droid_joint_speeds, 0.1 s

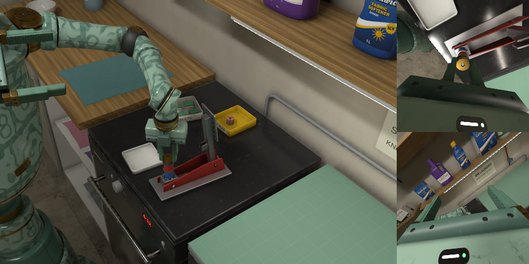R joints 83 47 -31 133 -136 76 41, 427 -109 608, 73 68 -8, 62 -70 -37, 110. L joints 75 41 -82 95 108 -105 9, 481 218 129, 0 2 -100, 98 21 0, 28. Torso joints 412. Base. Camera 878 -618 973, -26 73 -63, 94 35 1

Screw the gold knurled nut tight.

[-0.01, 0.00, 0.00, -0.01, 0.00, -0.01, -0.01, 0.00, -0.14, -0.05, 0.19, -0.02, -0.06, -0.15, -1.97, 1.00, 0.000, 0.000, 0.000, 0.00]
